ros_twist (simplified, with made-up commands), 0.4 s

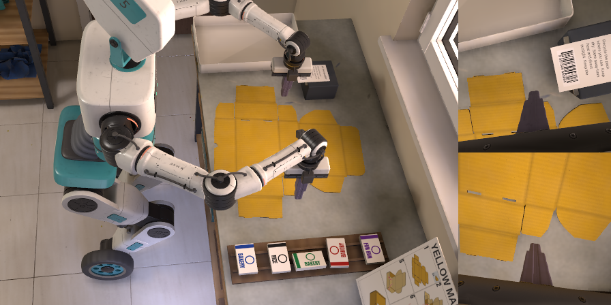R 583 -268 44, 1 -7 -100, 100 0 1, 0. L 583 142 44, 0 7 -100, 100 0 0, 0. Base. Camera 203 -1147 1613, 9 55 -83, 100 -5 7

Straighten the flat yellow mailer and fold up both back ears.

right_twist: {linear: {x: -0.029, y: -0.003, z: -0.064}, angular: {x: -0.13, y: 0.00, z: -0.12}}
right_gripper: {position: 0.000}
left_twist: {linear: {x: 0.018, y: -0.019, z: -0.064}, angular: {x: 0.13, y: -0.01, z: -0.12}}
left_gripper: {position: 0.000}
cmd_vel: {linear: {x: 0.000, y: 0.000}, angular: {z: 0.000}}
